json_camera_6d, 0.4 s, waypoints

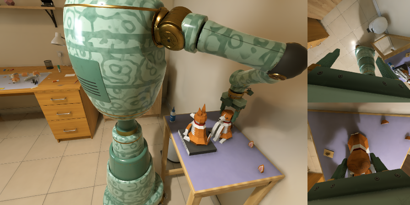R 399 71 779, -1 85 53, 44 48 -76, 67. L -79 -401 1098, -3 85 53, 81 32 -48, 110. Base. Camera 606, 3 -85 -53
{"right": {"position": [0.399, 0.071, 0.779], "rotation": [0.896, -0.224, 0.382, 0.443, 0.482, -0.756], "gripper": 0.067}, "left": {"position": [-0.079, -0.401, 1.098], "rotation": [0.581, -0.417, 0.699, 0.813, 0.325, -0.482], "gripper": 0.110}, "base": [0.000, 0.000, 0.000]}

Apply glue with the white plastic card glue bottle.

{"right": {"position": [0.394, 0.025, 0.756], "rotation": [0.895, -0.220, 0.389, 0.446, 0.487, -0.751], "gripper": 0.067}, "left": {"position": [-0.079, -0.401, 1.098], "rotation": [0.581, -0.417, 0.699, 0.813, 0.325, -0.483], "gripper": 0.110}, "base": [0.000, 0.000, 0.000]}
